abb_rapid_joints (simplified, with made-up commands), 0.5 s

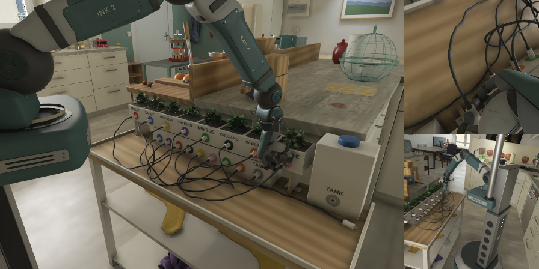R joints 3 58 85 24 -132, 670 -63 105, 55 -47 -69, -37 61 -70, 1, tips 20 35 105, 19 58 108, 6 45 62. Torso joints 664. Base. Camera 144 -571 504, 40 83 -39, 90 -44 -1
MoveAbsJ [2.6,58.4,84.8,24.3,-132.4], v10, fine, tool0;
g_MoveTo 1.3;
Set_thumb [19.8,35.5,105.1];
Set_index [18.7,58.1,107.6];
Set_middle [6.5,45.3,62.4];
Set_torso [663.8];
Set_base [0.0,0.0,0.0];

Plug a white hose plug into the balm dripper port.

MoveAbsJ [2.3,62.1,75.1,34.8,-136.7], v100, fine, tool0;
g_MoveTo 0.1;
Set_thumb [21.6,62.2,85.9];
Set_index [24.5,31.5,85.6];
Set_middle [6.5,45.3,62.3];
Set_base [0.1,0.0,0.0];
